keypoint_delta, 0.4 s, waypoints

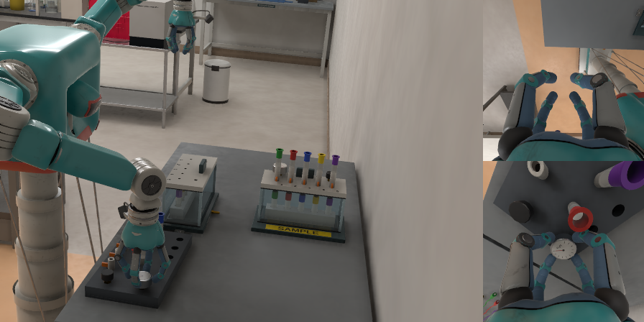R -150 679 1090, 0 100 0, 99 0 -16, 40, tips 0 -26 123, 27 0 123, 0 27 123, -27 0 123. L -168 384 1989, -1 100 -1, 63 0 -77, 33, tips 0 23 123, 23 0 123, 0 -23 123, -23 0 123. Base. Camera 1555, 3 36 93, 100 -8 0

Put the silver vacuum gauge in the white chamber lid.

R500497500521500496481500503t500517494i477500490m500478491r522500490 L500500500497500504503500497t500500500i501500500m500500500r500500500 B500500500
